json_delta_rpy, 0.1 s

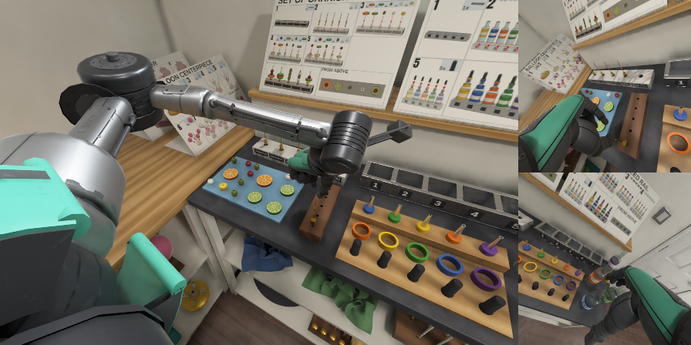R 441 -177 282, 0 0 -100, 100 0 0, 96, tips 15 -12 123, 21 106 124, 4 106 125, -13 107 122, -28 104 102. L 455 213 156, 6 -3 -100, -56 -83 -1, 8, tips 15 -30 124, 15 -63 125, 6 -44 74, -10 -40 66, -22 -39 59. Base. Head 41 35. Camera 124 57 518, 54 53 -65, 65 -76 -9

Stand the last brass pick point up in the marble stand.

{"left": {"position": {"x": -0.5, "y": -0.4, "z": -0.1}, "rotation": {"roll": 0.1, "pitch": -0.2, "yaw": -0.3}}}
